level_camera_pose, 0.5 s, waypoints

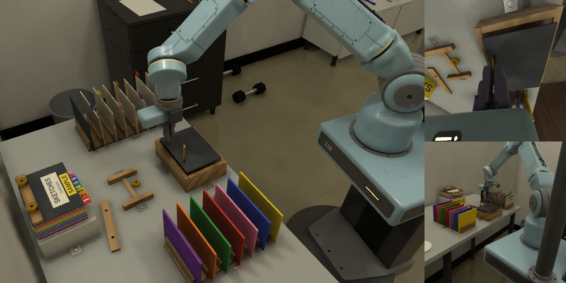R -83 638 733, 0 100 -1, 83 1 56, 4. Base. Camera 1507, 3 67 74, 100 -5 0
R479659433500600499583501556004 B500500500

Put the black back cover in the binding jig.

R479660433500600499583500556000
